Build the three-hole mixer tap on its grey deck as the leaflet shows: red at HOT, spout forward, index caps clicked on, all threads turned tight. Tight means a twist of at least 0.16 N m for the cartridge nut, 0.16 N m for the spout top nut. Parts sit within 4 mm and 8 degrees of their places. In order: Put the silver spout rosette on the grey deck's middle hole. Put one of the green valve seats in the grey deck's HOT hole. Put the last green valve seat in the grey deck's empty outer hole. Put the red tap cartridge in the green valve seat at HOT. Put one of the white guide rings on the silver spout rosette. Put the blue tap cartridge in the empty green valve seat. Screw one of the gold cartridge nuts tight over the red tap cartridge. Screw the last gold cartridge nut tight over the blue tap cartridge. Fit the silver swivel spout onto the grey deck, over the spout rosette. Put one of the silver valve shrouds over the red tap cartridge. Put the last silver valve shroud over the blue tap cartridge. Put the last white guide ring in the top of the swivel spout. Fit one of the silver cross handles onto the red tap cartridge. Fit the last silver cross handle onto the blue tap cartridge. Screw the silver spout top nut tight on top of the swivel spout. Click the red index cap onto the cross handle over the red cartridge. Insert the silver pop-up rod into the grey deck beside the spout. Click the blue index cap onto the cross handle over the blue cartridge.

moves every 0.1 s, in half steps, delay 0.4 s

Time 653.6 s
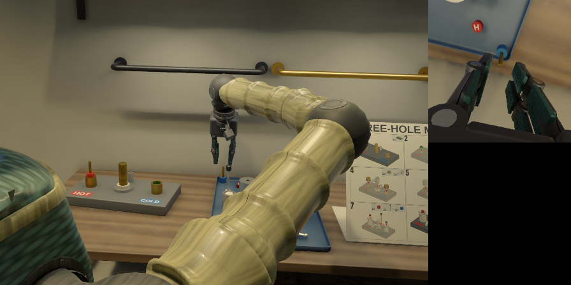C518 R511612561502595531401499511032e556555433

R502526506466500501500
R497526505471500501500
R498534501484500501500
R500540500
R500532500
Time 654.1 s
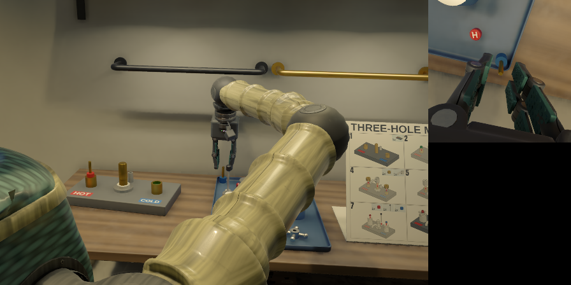C518 R512618562501599514401499511032e547559440

R498516501
R497504499
R499500498
hold
R502500499
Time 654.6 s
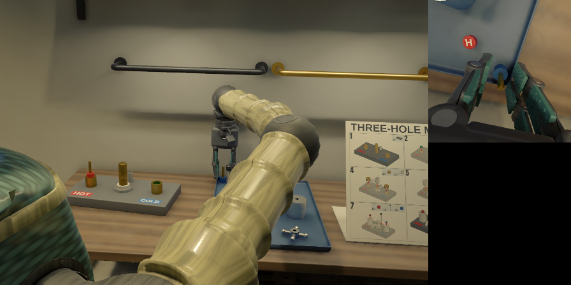C518 R511627563499600500401499511032e538565446

R502500499499500498468
hold
R498498501500500500500
hold
R500496500
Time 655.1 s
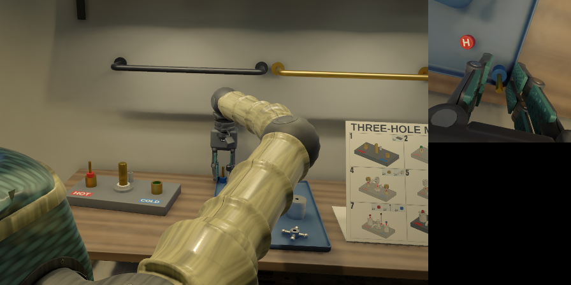C518 R511628563500600500401500511032e538566446

R500486500
R500474500506500500500
R501464502527500498500
R501458502546500498500
R490448495544500498500
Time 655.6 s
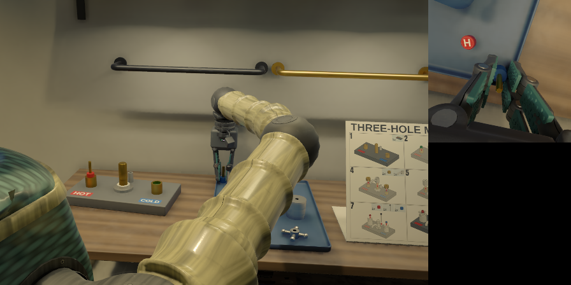C518 R511627563500600500401500511019e538566446

R474438485530500501500
R450442470509502501500
R434450452490504501500
R424460441482508502500
R416466437478510503500
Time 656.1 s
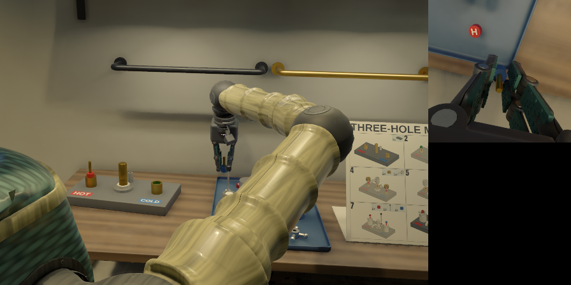C518 R511617563503597525401500512019e552557436

R412466437476520504500
R412466437476532504500
R417470441478550505500
R425478447482568508500
R437506458485568507500
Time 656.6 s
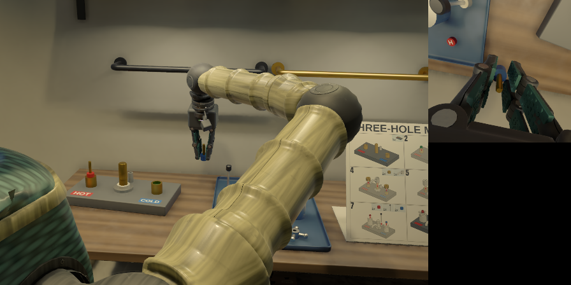C518 R493605550502598521401499517018e551547434

R456540470489556506500
R476552485493534504500
R491542492497514503500
R497520497
hold
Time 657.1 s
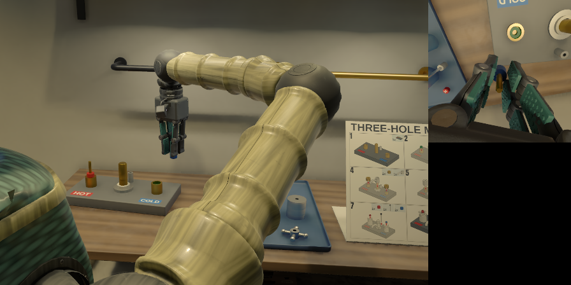C518 R473599535502600503421500561018e542540437

hold
R502500499
hold
R493502492
R482506483
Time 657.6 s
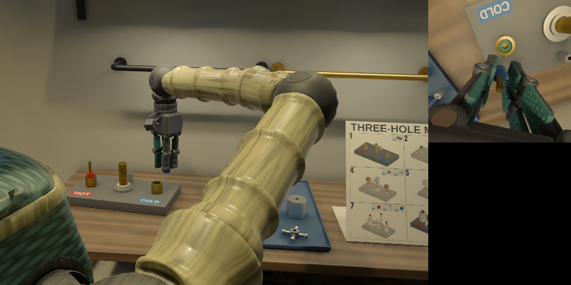C518 R469608533500600500431500573018e542543438

R473512475
R468518468
R478520478
R491518490
R497514499
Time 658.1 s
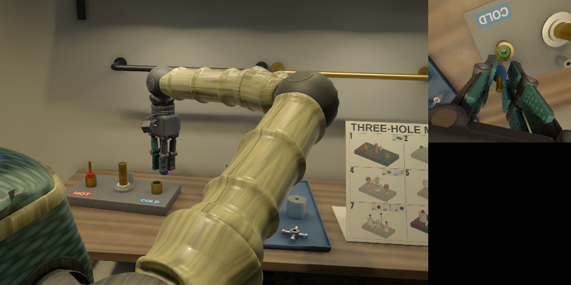C518 R467609531500600500431500573018e542543438

R500514500
R500516500
R500518500
R500524500
R500526500
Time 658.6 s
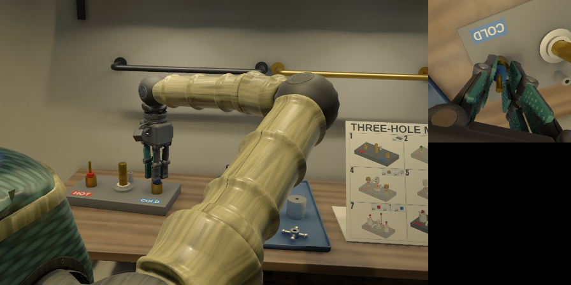C518 R463614527500600500431500573018e543544438

R500524500
hold
hold
R500514500
R500504500
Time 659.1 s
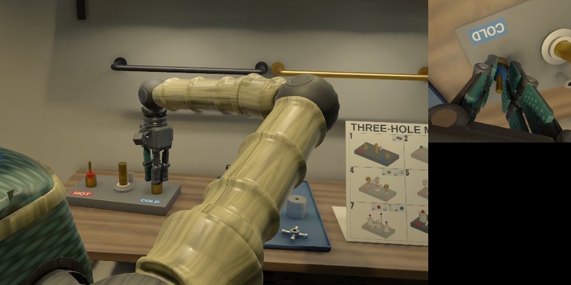C518 R463616527500600501431500573018e543545438

R500500500
R500496500
hold
hold
R500496500500500500511
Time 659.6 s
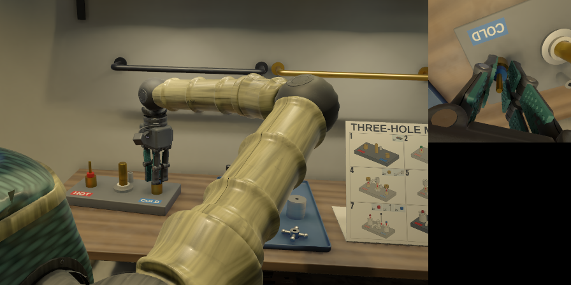C518 R463616527500600500431500573018e543545438

hold
hold
hold
R500494500
R500482500
R500464500
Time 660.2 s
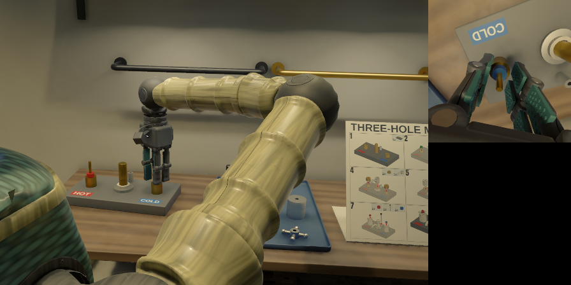C518 R463615527500600500431500573029e543545438

R499446498
R504436494
R515436489500502500500
R536456475500506500504
R562486458500510500500
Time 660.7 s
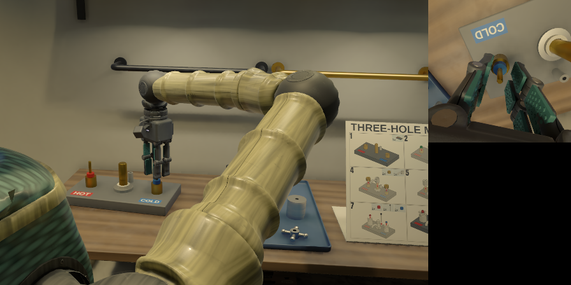C518 R464610527500600500431500573029e542543438

R575510448500512500504
R583524445500512500500
R582528443498512501500
R582528443498512501500e577518441
R584528443500512500505
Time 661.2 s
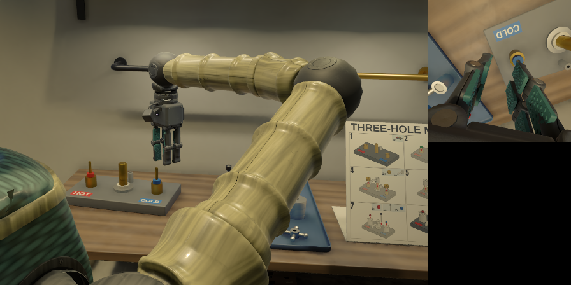C518 R473599520500600500435500576035e549536431

R586530442499514498500
R584528443497512499503
R582528443498512501500
R583530445498512501503
R584530443500512500500
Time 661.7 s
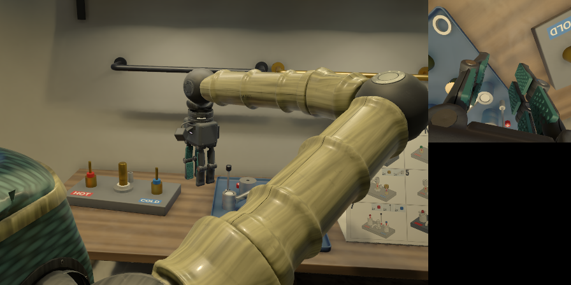C518 R496607505500600501444499583041e571539414

R579528444499512498500
R572526449497512499500e546522434
R557520462498510501503e535522448
R538514475e522514465
R518506485499502498500e511506482
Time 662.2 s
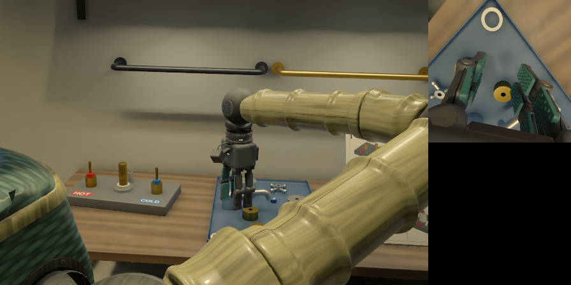C518 R519615489500600501455499589047e588543394

R504502494
hold
hold
hold
hold
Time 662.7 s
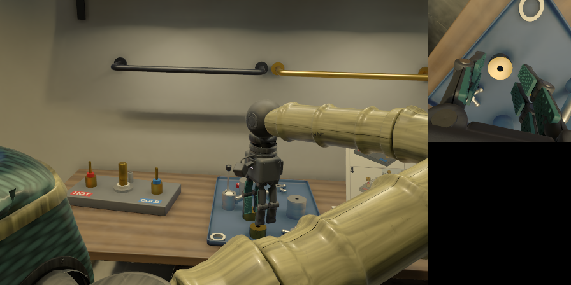C518 R530619481500600500460500592050e596548382

R499498503
R497498503
hold
R498500501
hold
R500502500
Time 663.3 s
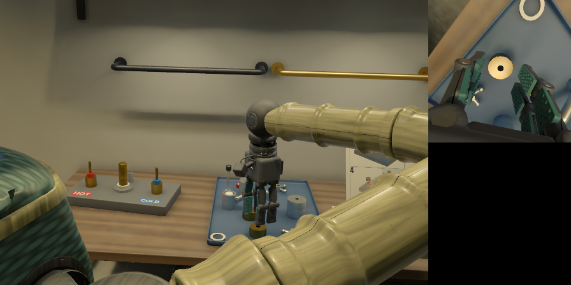C518 R531619481500600500460500592050e596548382

R500510500
R500520500
R502532499
R500536500
R500528500
R498514501
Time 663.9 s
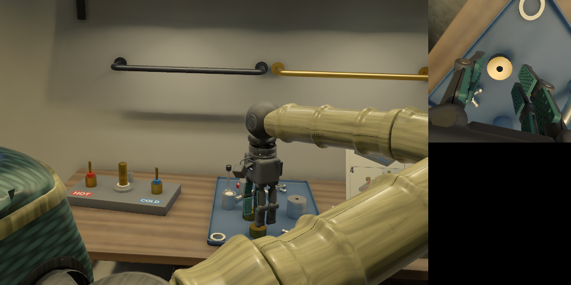C518 R531621481500600500460500592050e596548382

R498504501
hold
hold
R500500500500500500460
R499500498500500500460
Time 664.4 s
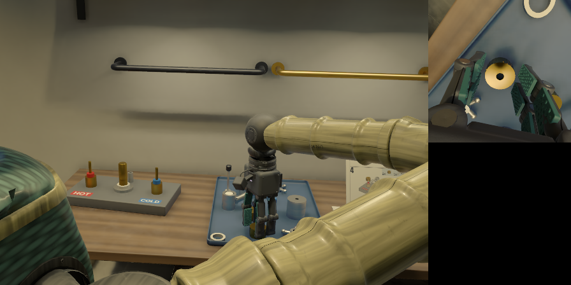C518 R531628482500600500460500592050e597551383

R499500498500500500460
R500498500500500500490
R498492501500500500490
R496480501500500500490
R487464506500494500500
R469448515500486500500
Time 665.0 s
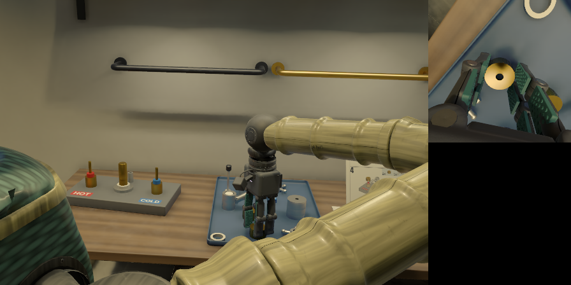C518 R531628481500600500460500592038e597551383

R447444524500476500500
R429452534500466500500
R416464540500458500500
R409472545500454500500e451490573
R405474544500454500500e447494575
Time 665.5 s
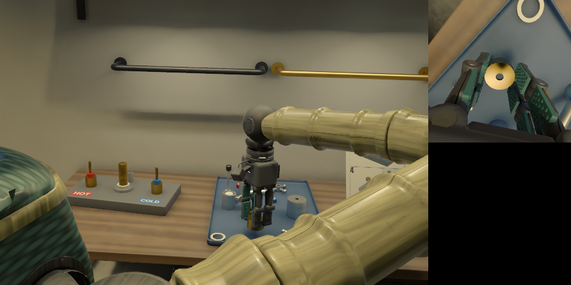C518 R528621483500600500456500590038e595548385

R403476545500452500500
R404476547502452499500
R404476547503454501500
R401476545501452502500
R403476545500452500500
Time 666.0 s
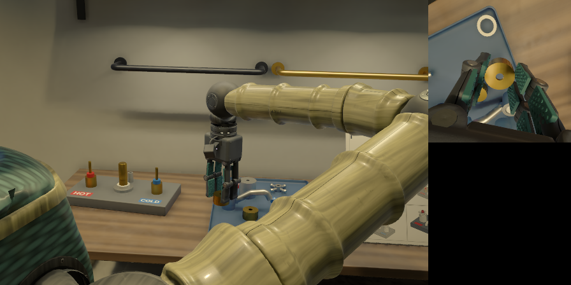C518 R505611494500600499425500566038e582543403

R404476547502454499500
R404476547502452499500
R407478544500454500500
R406476546501454502500
R404476547503452501500
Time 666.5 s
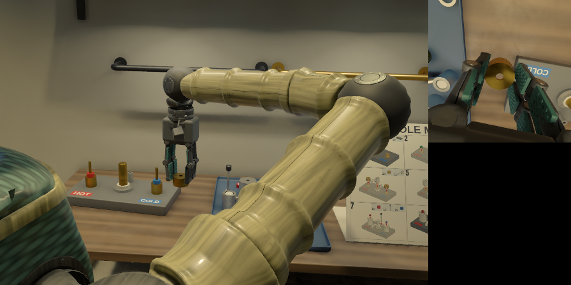C518 R479604506500600499403500526038e564540422

R403476545503452501500
R405478544502454499500
R406478546502454499500
R408482547502458499500
R416490545503468501500
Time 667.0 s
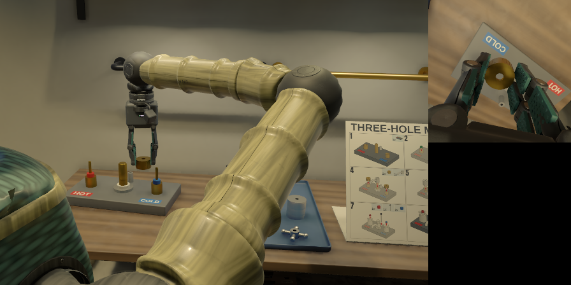C518 R453598519500600499402500481038e541541438

R423498542503480501500
R434506541502490499500
R440512541
R442514540
R452514533
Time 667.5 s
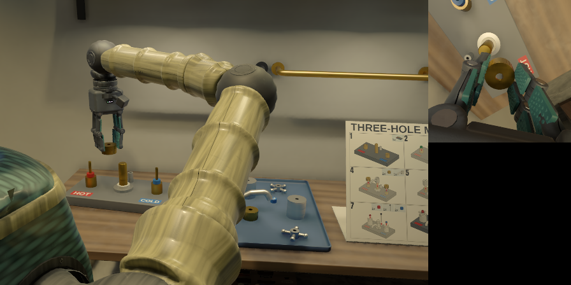C518 R428593532500600499417500445038e514543449

R465510522
R482504515
hold
hold
R499500498
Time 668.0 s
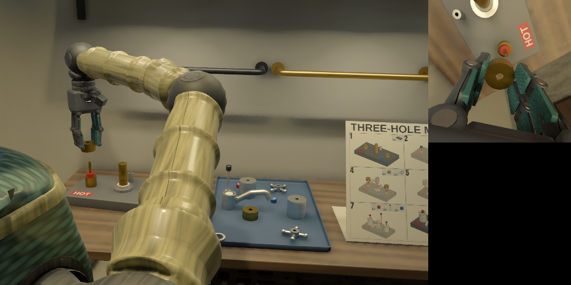C518 R411596543500600499420500440038e491547454

hold
R500500500
hold
R502498499
R502498499
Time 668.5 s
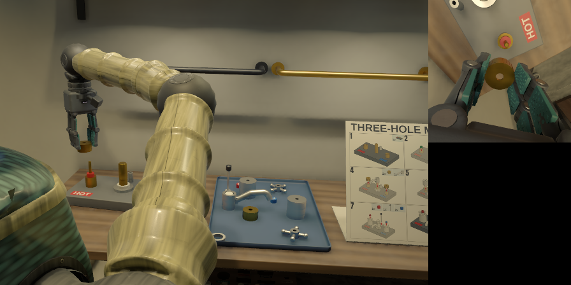C518 R409597544500600500419500441038e488548455

hold
hold
hold
R507504489
R515508476
R527516466
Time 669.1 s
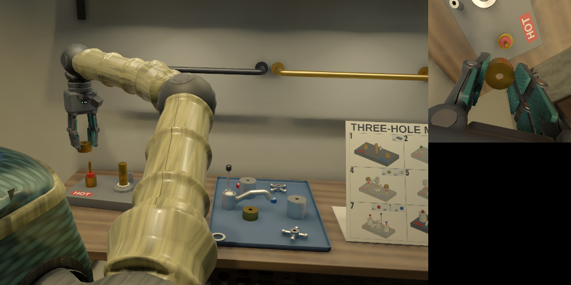C518 R409597544500600500419500441038e488548455

R528526463
R517542475
R503550491498498501500
R497552499
R500548500
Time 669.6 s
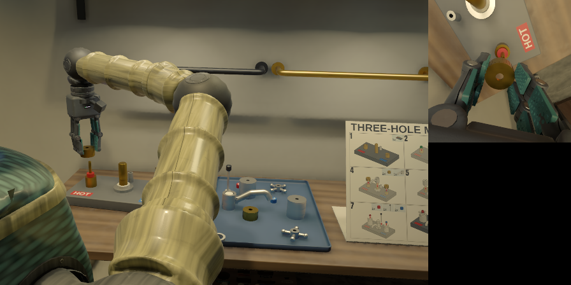C518 R413600539500600501419501441038e496548454

R502534499
R502518499
R500510500
R500510500
hold
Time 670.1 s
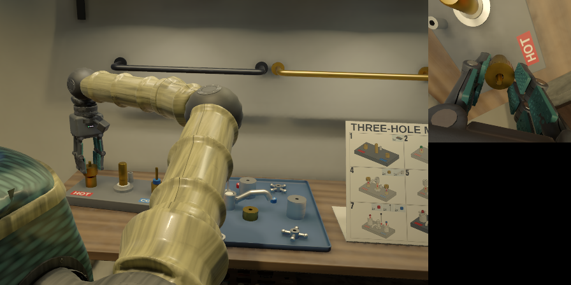C518 R414613537500600500420500440038e501553455

hold
R500504500500528500500
R500502500500558500500e497486497
R500502500500580500500e494472494
R500502500500596500500
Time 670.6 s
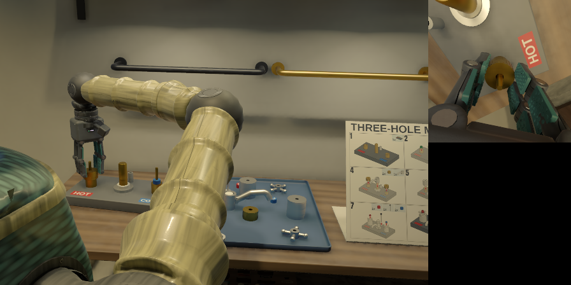C518 R414615537500600500420500440038e502555455

R500502500500604500500
R500502500500606500500
R500502500500604500500
R500502500500604500500
R500502500500606500500e492476494
